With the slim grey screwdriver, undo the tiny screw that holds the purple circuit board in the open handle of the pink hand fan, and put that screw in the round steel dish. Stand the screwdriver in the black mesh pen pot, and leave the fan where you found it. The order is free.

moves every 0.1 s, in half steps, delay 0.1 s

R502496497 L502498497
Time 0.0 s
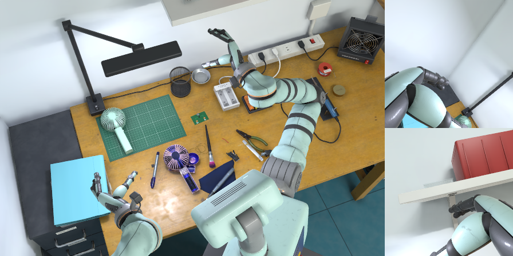C561 R512742449411530535520457588080t513490603i518589604m503590605e595790439 L454755358507530595598478500081t513510603i518411604m503411605e444745250

hold
L504506501499502494500
L514518505497504483500e498502506
L522530510495506475500e498500511
L531540514492510466500e495502514
L541548514491510453500e496502517
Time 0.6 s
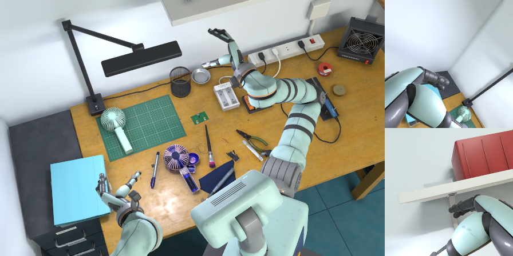C561 R513742449411530535520457588080t513490603i518589604m503590605e595790439 L457760360513531594594467498081t513510603i518411604m503411605e444745252

L551556513491508443500e495504518
L560558514489508434500e495502521
L569556513487504423500e495504525
L576548513484500414500e493508532
L579542512482494406500e495506533
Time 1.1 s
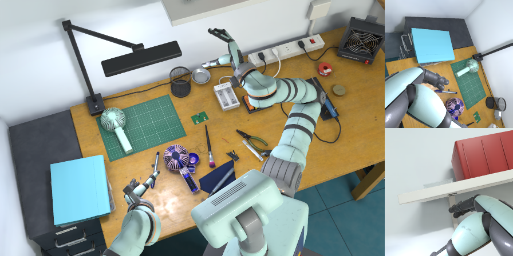C561 R513742449411530535520457588080t513490603i518589604m503590605e595790439 L473775364537526589560420498081t513510603i518411604m503410605e443746258

L578530514479484399500e496504534
L570520518477476395500e497506537
L558512525474466393500e496510538
L542506531469458392500e497510539
L525506538468450394500e499510540
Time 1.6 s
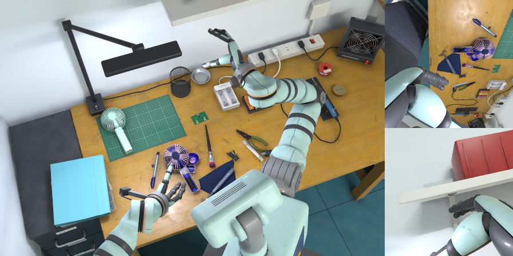C561 R513742449411530535520457588080t513490603i518589604m503590605e595790439 L492783370534508594466408520081t513510603i518411604m503410605e442746268

L506512545465442399500e499512540
L486522546463436402500e500516539
L471534543461432408500
L460544538459430419500
L455554530458428426500
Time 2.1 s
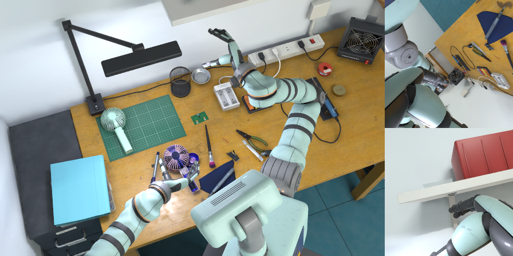C561 R513742449411530535520457588080t513490603i518589604m503590605e594790439 L491790383492530595401483497081t513510603i518411604m503410605e442749278

L453564519460428434500e501512530
L452568506462432445500
L453568497464438454500
L459566489467442460500
L465558484470448470500e506504523
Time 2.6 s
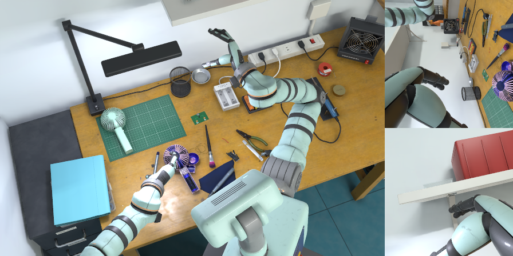C561 R513742449411530535520457588080t513490603i518589604m503590605e595790439 L477810387470574560428524435081t513510603i518411604m503410605e443751286

L474548482476458479500
L481536482481466485500
L488524485486476488500
L492514490493486493500
L497504493497494498500
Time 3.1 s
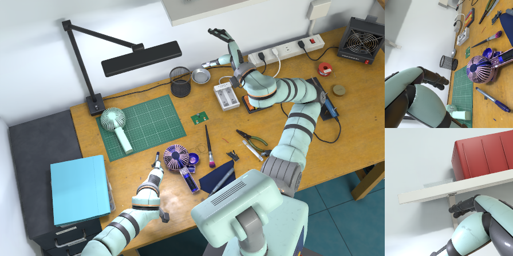C561 R513742449411530535520457588080t513490603i518589604m503590605e595790439 L470823382470590531463519409081t513510603i518411604m503410605e444751290

hold
L501496498
L501496498500500500500
hold
Rm500497500
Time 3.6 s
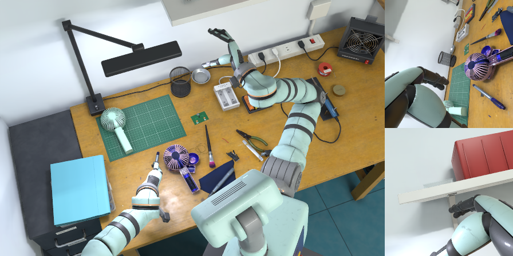C561 R513742449411530535520457588080t513490603i518589604m503590605e595790439 L469824382471591528466517408081t513510603i518411604m503410605e445751291

Ri498500500m500480498
Ri496500500m501457483
Ri496500500m502453463
Ri497500500m501471463
Rm501489477
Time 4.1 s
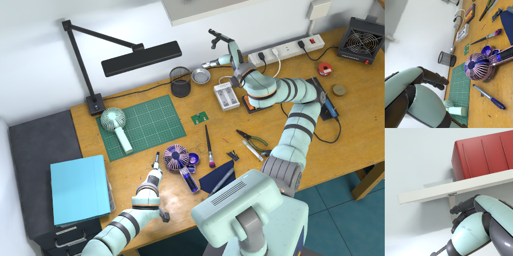C561 R513742449411530535520457588063t513490603i514589604m504541580e595790439 L469824382471591528466517408081t513510603i518411604m503410605e445751291

hold
Rm500499495
Rt500501500i500499500 Lt500499500i500501500m500502500
R496504499500498500500t500507501i500494501 Lt500493501i500507501m500507500
R488516507500494500500t500512501i500488501 Lt500489501i500512501m500512500
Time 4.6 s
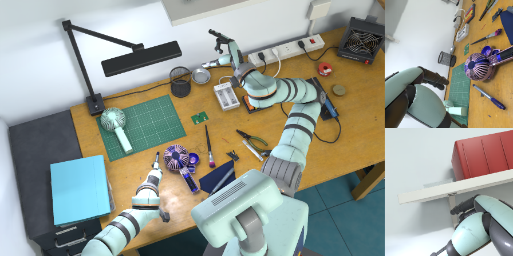C561 R512742449411530535520457588059t513490603i513588604m505537563e595790439 L469824382471591528466517408081t513509604i518412605m503412605e445751291

R474538516500488500500t500515501i500486501 Lt500485501i500514501m500512500
R463560526501482498500t500509501i500491501 L501498498t500487500i500512500m500512500
R463572526504480498500t500501500i500499500 Lt500488500i500511500m500512500
R468576522504478498500t500503500i500498500 Lt500488500i500511500m500512500
R473578518505478496500t500514499i500487499m500500499 Lt500488500i500512500m500512500
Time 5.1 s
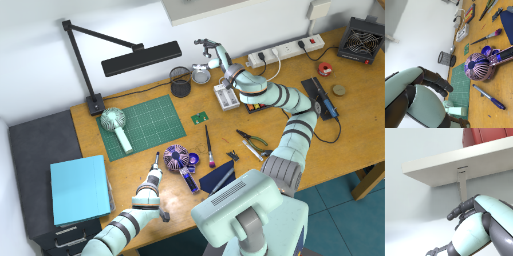C561 R504758455408531522506456590039t513504605i513574606m505537562e595805436 L469824382471591528466517408047t513490605i518432606m504431605e445751291

R479582513508476496500t500499500i499500500m500500501 Lt500492500i500508500
R489584505509476494500t500499500i500502500m500500501e531558451 Lt500493499i500505499m500503499
R498586499509476494500i500505500e544538450 Lt500501500i500502500m500501500
R506586492507476493500e551524450 Lt500497500i500502500m500504500
R512584486508476491500 Lt501489497i500508498m500504499
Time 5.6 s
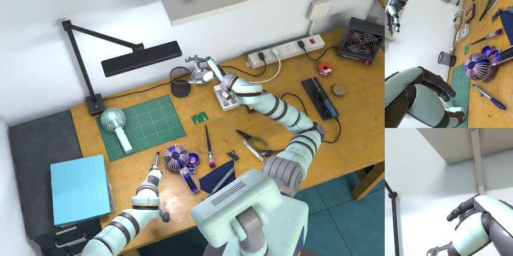C561 R500782457407535503484450585035t513507605i513572605m505537563e601823424 L469824382471591528466517408027t513481604i518442605m504440605e445751291

R517580478508474491500 Lt500499500i500501500m500501500
R522580474508474491500 Lt500496499i500503499m500501499
R527576470507476490500 Lt501489497i500507498m500505499
R534572465504476491500 Lt500502500i500499500m500499500
R536568461504476491500 Lt499505501i500495501m500499501
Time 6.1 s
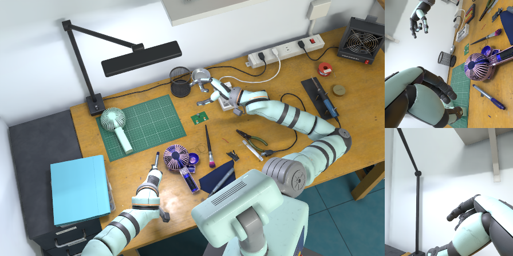C561 R506806450411544485461446575035t513507605i513572605m505537563e619814413 L469824382471591528466517408010t514470602i518450603m504445604e445751291

R536566457504476491500e519352525 Lt499508502i500494502
R540564452501474491500e500386522
R544560450498474492500e493424514
R545558448497476491500e497458505
R545558448497476491500e499482502
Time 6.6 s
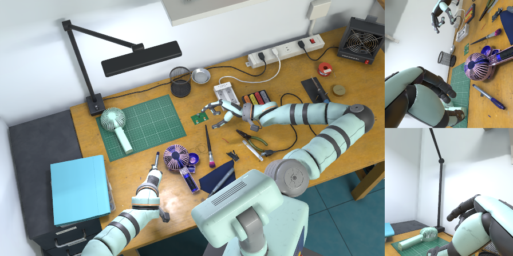C561 R518825438420551467441449563035t513507605i513572605m505537563e626782416 L469824382471591528466517408022t513478604i518444605m504443605e445751291

R539550454498478492500e497486505
R533538462498480492500e492486509
R521524473499486494500e490490510
R511514483499492497500
R507506490
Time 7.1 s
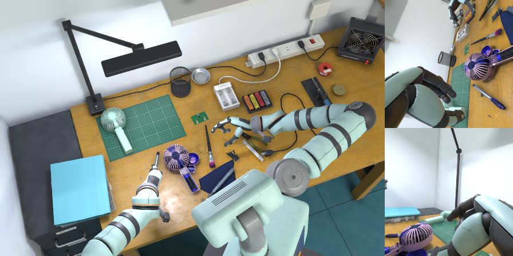C561 R527836428430555454429454554035t513507605i513572605m505537563e626779416 L469824382471591528466517408022t513478604i518444606m504443605e445751291

hold
hold
hold
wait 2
R502494497 L502494497
L503494495
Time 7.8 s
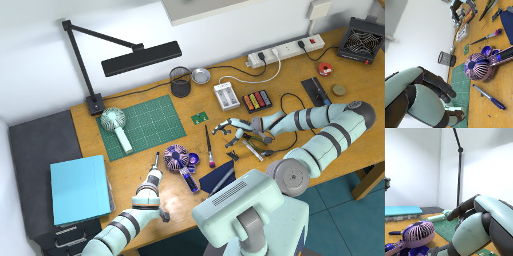C561 R527837427430555454429454553035t513507605i513572605m505537563e626779416 L469824382471591528466517408022t513478604i518444606m504443605e445751291

R501494496
hold
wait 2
R501498498 L499498497
hold
R501498498e497500508 Le499502502
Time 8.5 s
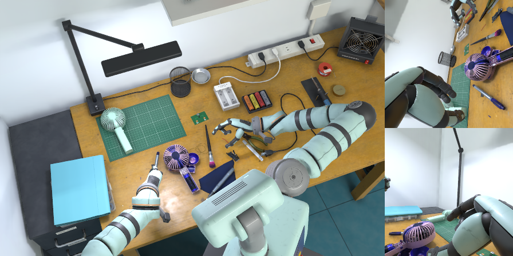C561 R527837427430555454429454553035t513507605i513572605m505537563e626778416 L469824382471591528466517408022t513478604i518444606m504443605e445751290

Re498498511 L501498498e501502503
Re498498511 Le502500504
Re496500509 L503502495e503502502
Re497500508 Le504500501
Re497498508 Le506500502
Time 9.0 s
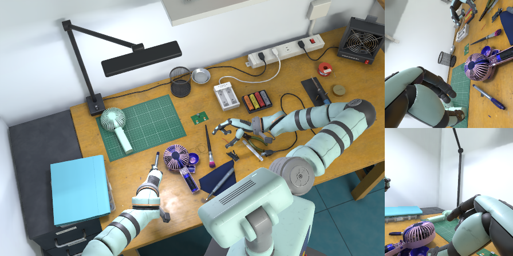C561 R527837427430554453429454553035t513507605i513572605m505537563e626778418 L469824382471591528466517408022t513478604i518444606m504443605e445751291

Re496498507 Le506500502
Re497498505 Le506500502
R499498497e496498502 Le506500502
Re496498502 Le507498500
Re494496501 Le509498501
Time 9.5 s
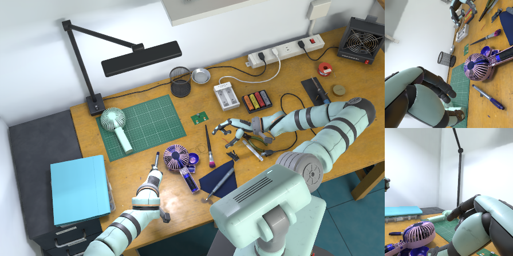C561 R527837427430554454429454553035t513507605i513572605m505537563e625778419 L469824382471591528466517408022t513478604i518444606m504443605e447750290

Re496496499 Le510498500
Re494494498 L502496497e512498501
R501496498e492494497 Le512496501
Re492494497 Le512496501
R501496498e494494498 Le509498501
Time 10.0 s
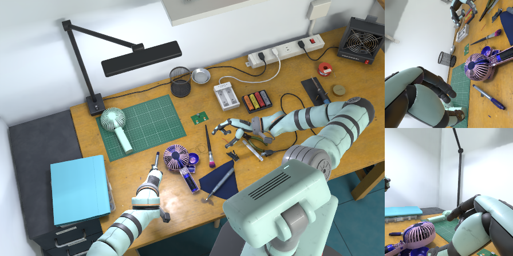C561 R527837427430554454429454553035t513507605i513572605m505537563e624777418 L469824382471591528465517408022t513478604i518444606m504443605e449748290

Re496496499 L501496498
hold
hold
hold
hold
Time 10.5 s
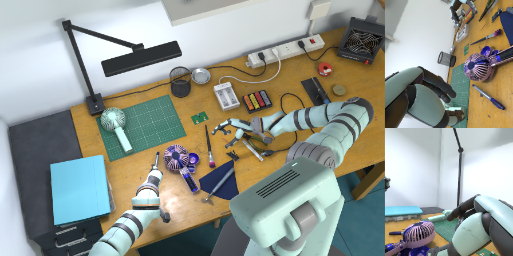C561 R527837427430555454429454553035t513507605i513572605m505537563e623776418 L469824382471591528466517408022t513478604i518444606m504443605e451748290

hold
R503496492498500496500i500499500 L501502503503496499500t500499500i500502500m500501500
R506500485496500492500t500504500i500495500 L499510512505492496500t500495500i500506500m500505500
R509506472495502487500 L499522526509484494500
R512508465494504481500i500495500 L499532540514478493500m500505500
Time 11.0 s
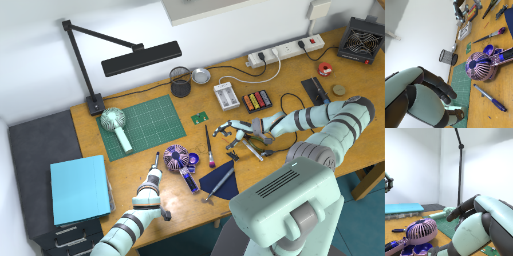C561 R528838425433557453427459554032t513508605i513569605m505537563e624775418 L469826384471591529470520407016t513475604i518447606m504446605e451751290

R514510461491504477500t500503500i500496500 L499536545517476492500t500501500m500501500
R514510459491502477500t500503500 L498536542516476491500t501493498i500506498m500502499
R514510459491502477500t500504500 L499540540514478493500t500499500i500501500m500502500
R514510461491504477500t500507499i500492499m500500499 L502544543513480495500t500496499i500503499m500502500
R514510461490504479500t500501500i500499500 L502544543515480496500t501490497i499507498m500504499
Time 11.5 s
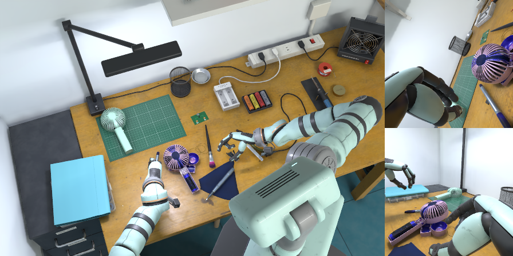C561 R532842414444566449423480560024t513513605i513564605m505537563e627771416 L469838397472590534493534406007t513471604i518452605m504450605e459775294

R514512461490504479500t499500500 L502542540513480495500t500501501i500498500m500500501
R511510466494502481500 L504540529509486497500t500499500i500499500m500501500
R508506474496502485500 L506536519506494499500t499505502i501495502m500498501
R505502482495502489500 L505526511i500497501m500499500e535516519
R503500488 L504516505e524506514
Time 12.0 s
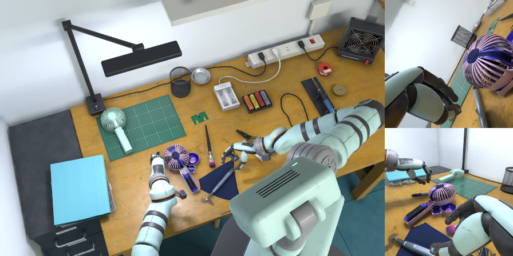C561 R535846406454570446423498564022t512515605i513564605m505537562e630771413 L470850406472588538506541409006t513469604i518451605m504451605e473791300

hold
Lt500501500
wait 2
L501496498
Rt500503500i500497500
R499502494t500505499i500495499
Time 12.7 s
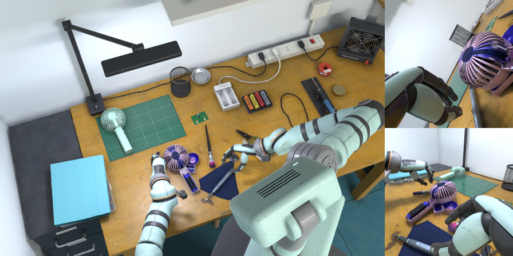C561 R535846405455570445423500564022t512515605i513564605m505537562e630771413 L470851407471588538506541409009t512471604i517450605m504450605e476791302

R496508492501500498500t501515497i501486497m500500498
R493516488t500503500i500497500m500500501
R491526484t501509498i501491498m500500499
R490530483t500494501i499506501m500500501
R488530485m500500501
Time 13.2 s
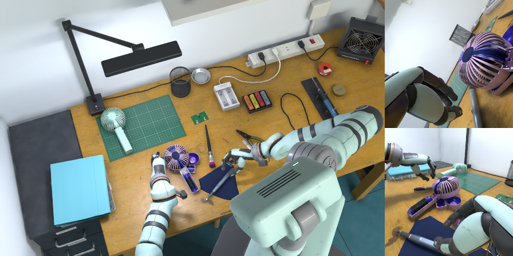C561 R533852402455571446423500564007t513525603i514553604m505537561e629777411 L470851407471588538506541409009t512471604i517450605m504450605e476791302

R490528486500502500500
R493522486
R493518488
R495516489501500498500
R497514493
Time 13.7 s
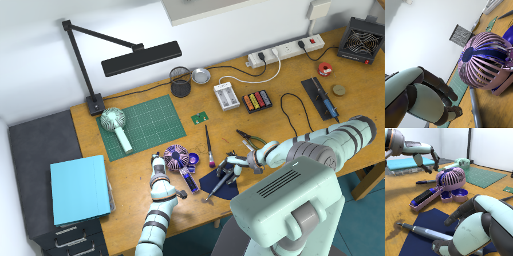C561 R530859399455571446423500564017t513519604i513560605m505536562e627785408 L470851407471588538506541409009t512471604i517450605m504450605e476791302

R499510494
R499504494
R499500497
R499500497
hold
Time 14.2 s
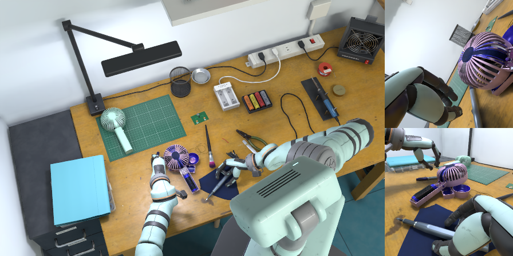C561 R530862398455571446423500564017t513518604i513560605m505536562e626788407 L470851407471588538506541409009t512471604i517450605m504450605e476791302

R501496498
hold
Rt499502500i500499500
Rt500504500i500496500
Rt500504500
Rt500504500i500496500
Rt500504500i500496500
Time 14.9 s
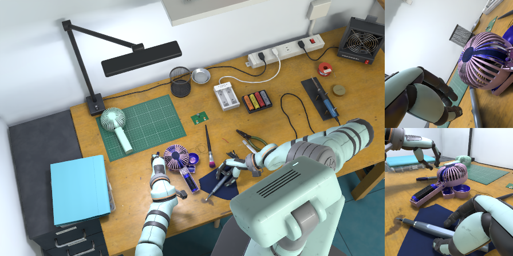C561 R530862398455571446423500564012t513522604i513557605m505536562e626788407 L470851407471588538506541409009t512471604i517450605m504450605e476791302

Ri500496500
Rt500503500i500496500
Rt499503500i500496500
Rt499504500i500496500
Ri500496500
